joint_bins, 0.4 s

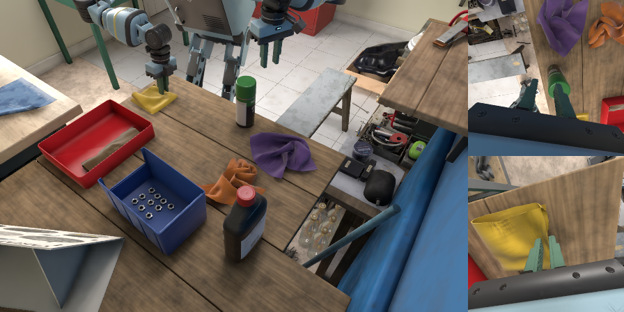R joints 106 8 -96 95 -110 85 13, 454 31 15, 13 -3 -99, -96 24 -13, 13. L joints 133 69 -88 94 97 -106 78, 482 450 255, 0 0 -100, 79 -61 0, 30. Torso joints 401. Base. Camera 1253 669 750, -60 -26 -75, -39 92 -1

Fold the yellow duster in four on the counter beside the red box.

128 129 128 128 127 127 129 17 128 128 128 128 128 128 128 69 128 128 128 128
